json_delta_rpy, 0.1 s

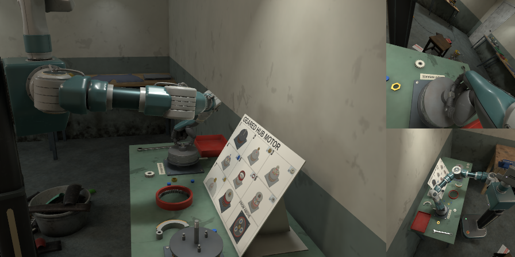R 542 -9 90, 0 0 -100, -60 80 0, 5, tips 18 33 106, 18 61 107, 7 45 63, -10 43 56, -22 41 51. Base. Camera -41 -1104 585, 47 82 -32, 87 -50 1

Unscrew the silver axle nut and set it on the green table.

{"arm": {"position": {"x": -0.4, "y": 0.7, "z": 0.5}, "rotation": {"roll": 0.1, "pitch": -0.1, "yaw": 12.2}, "grip": 0.00}}
